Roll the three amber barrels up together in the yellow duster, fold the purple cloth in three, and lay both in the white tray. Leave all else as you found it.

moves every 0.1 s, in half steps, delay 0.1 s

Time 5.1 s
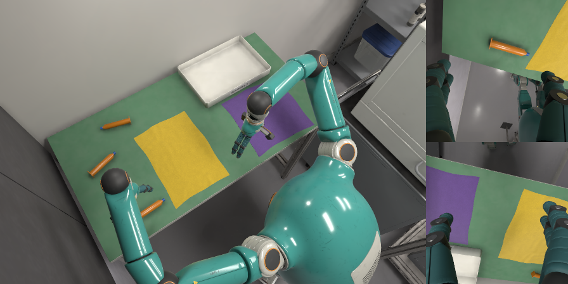C564 R539755379500600500435500424126t500425646i512574647m488574647e590711430 L440755317500600501566500575126t500575645i512426647m488426647e472719254

hold
R500496500e494504502 L500496500
R502486499e487508506 L500484500e494502501
R502472499e483504505 L502470499e490498502
R499460498501500502500e482494503 L501460497501500502500e492488501
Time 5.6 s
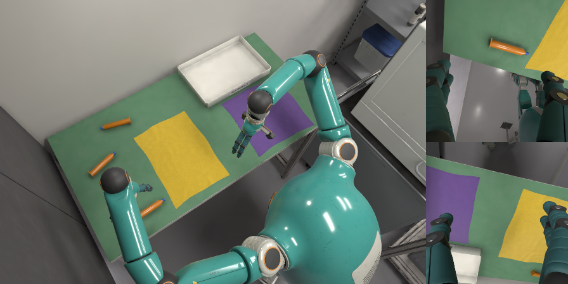C564 R539753378500600500435500424126t500425646i512574647m488574647e589712430 L440753318500600501566500575126t500575645i512426647m488426647e472719254

R501448497e482484499 L502446499e495476504
R502446499e488476497 L502444499e497470508
R502452499e494472496 L500450500500500500500e500466504
R500456500e498468494 L500456500e503462501
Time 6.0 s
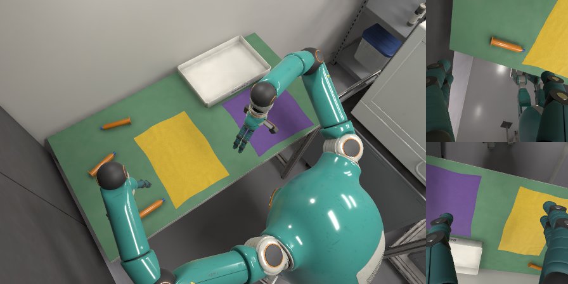C564 R539742378499600500435500424126t500425646i512574647m488574647e586709431 L440741317499600501566500575126t500575645i512426647m488426647e471715255

R500458500e499466494 L501456497e504462500
R502456499503500501500e501464493 L501454497501500502500e504462500
R502456499e503464492 L500456500e504460500
R501458497e507462491 L500456500e507456501
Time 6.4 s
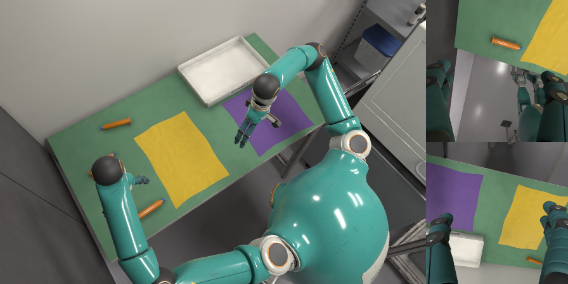C564 R539732378499600501435500424126t500425646i512574647m488574647e586702429 L441731317498600502566500575126t500575645i512426647m488426647e471707255

R500460500e509462490 L500458500e509456500
R502456499e510462489 L502456499e510456502
R502456499e513462486 L502458499e512456502
R500460500e514464483 L500460500e513458505
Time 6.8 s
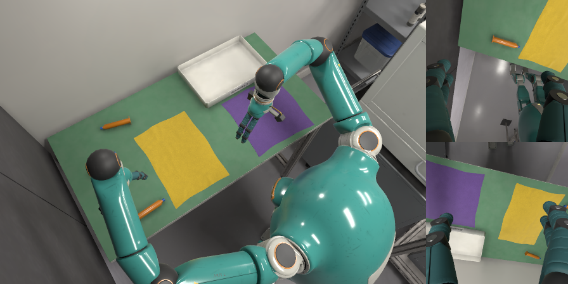C564 R540722378499600501435500424126t500425646i512574647m488574647e588693427 L441721317498600502566500575126t500575645i512426647m488426647e473697256

R498468501e516470482 L498468501e515462509
R495482504499500498500e515480480 L497484503499500498500e516470511
R493496505497500497500e506500489 L493502505498500496500e508488514
R495506504e497514497 L493510505e500504511
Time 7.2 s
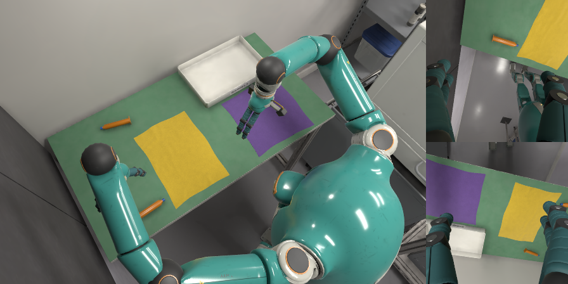C564 R539716378499600501435500424126t500425646i512574647m488574647e591687423 L441715317499600502566500575126t500575645i512426647m488426647e476689257

R497510503499500498500
L500494500
hold
L504494498500500500500
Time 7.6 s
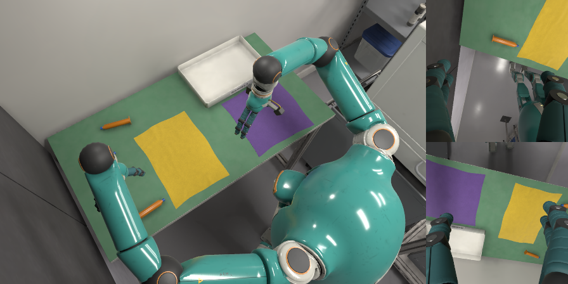C564 R538717379501600500435500424126t500425646i512574647m488574647e590689423 L440718318500600501566500575126t500575645i512426647m488426647e476690259

E493505
E471519
E440538
E416554
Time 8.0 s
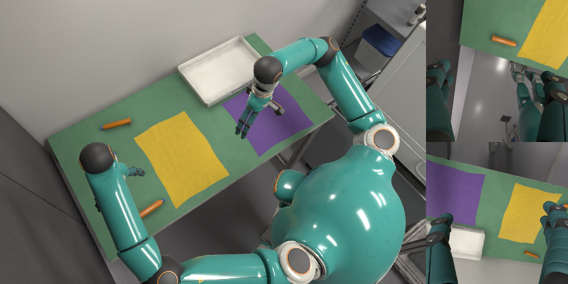C564 R538717379500600500435500424126t500425646i512574647m488574647e590689423 L440718318500600500566500575126t500575645i512426647m488426647e476690259

E410558
E428547
hold
R500498500
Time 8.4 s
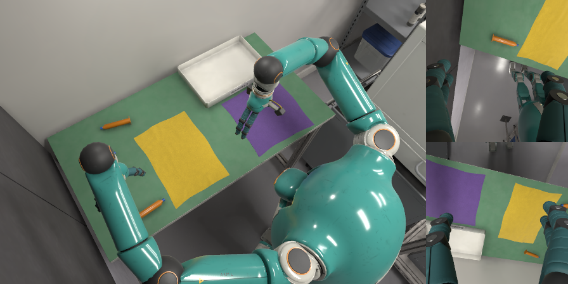C564 R539717379500600500435500424126t500425646i512574647m488574647e590689423 L440717318500600501566500575126t500575645i512426647m488426647e476690259

hold
hold
hold
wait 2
B503501498
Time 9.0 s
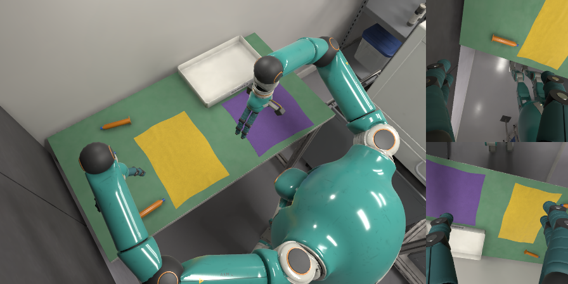C564 R539717379500600500435500424126t500425646i512574647m488574647e590689423 L440717318500600501566500575126t500575645i512426647m488426647e476690259

B511503492
B524507482
B538511472
B549513464
